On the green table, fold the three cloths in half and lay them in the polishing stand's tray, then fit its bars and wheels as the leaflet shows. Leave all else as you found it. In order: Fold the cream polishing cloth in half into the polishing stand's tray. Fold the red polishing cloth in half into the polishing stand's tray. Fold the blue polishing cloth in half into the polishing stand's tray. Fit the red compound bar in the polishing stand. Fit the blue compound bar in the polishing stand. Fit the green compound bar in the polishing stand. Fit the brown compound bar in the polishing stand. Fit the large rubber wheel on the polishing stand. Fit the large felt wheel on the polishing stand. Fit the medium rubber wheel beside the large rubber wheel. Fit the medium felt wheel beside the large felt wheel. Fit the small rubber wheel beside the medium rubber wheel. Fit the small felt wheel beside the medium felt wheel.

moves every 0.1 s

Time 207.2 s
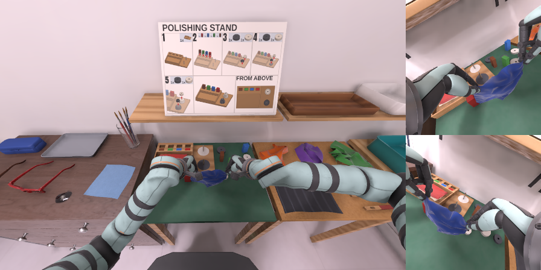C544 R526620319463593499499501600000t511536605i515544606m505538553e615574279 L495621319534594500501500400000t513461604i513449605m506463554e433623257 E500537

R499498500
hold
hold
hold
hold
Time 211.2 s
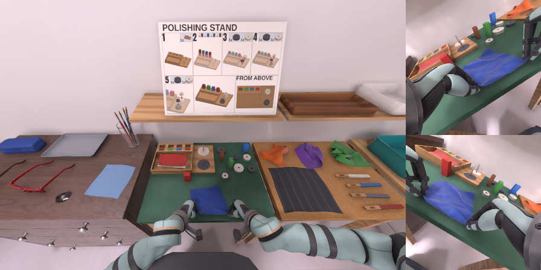C544 R530657293462593499499500600000t511536605i515544606m505538553e617599255 L495657292534594500501500400000t513461604i513449605m506463554e420628226 E500537

R499487506 L500491509
R500484508 L499489512
R499483509 L499487513
R499482509e501490512 L500486512
R499482509e501488513 L499486512
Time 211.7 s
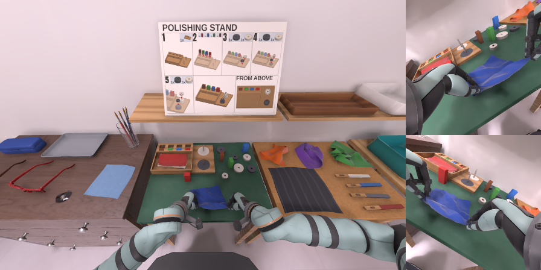C544 R529649297462593499499500600000t511536605i515544606m505538553e618595259 L495651299534594500501499400000t513461604i513449605m506463554e423628231 E500537

R499481510 L499485512
R499479511 L499484513501499500500
R499479512501500500500 L499483512
R499478513502500500500 L499482512502500500500e503499515
R499477513503500500500 L500481512503500500500
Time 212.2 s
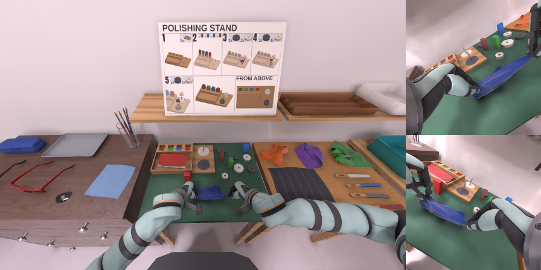C544 R529638304462593500499499600000t511536605i515544606m505538553e618589265 L495643306534594501502501400000t513461604i513449605m506463554e425628238 E500537

R500477513503500500500 L499480512503500500500
R499477513503500500500 L499479511502500500500
R498476513 L499478511503500500500
R497476512502500500500e498486513 L497478510503500501500
R495475512504500500500e497487513 L495477510503500501500
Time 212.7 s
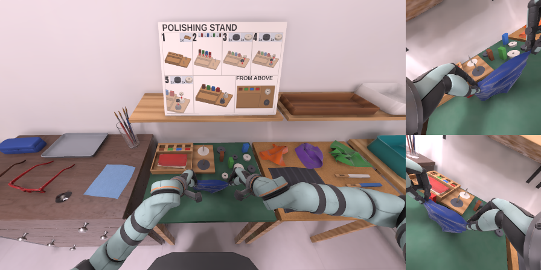C544 R528626312462593504499495600000t511536605i515544606m505538553e618583271 L494632313534594506502506400000t513461604i513449605m506463554e429627245 E500537

R492473511504500500500 L493475509504500501500
R490471509505500500500 L490473507505500501500
R487472507506500500500 L488473505505500501500e497496510
R485475506505500500500 L486475504505499502500e494495510
R483480506505500500500 L484481504505499501500e491496506
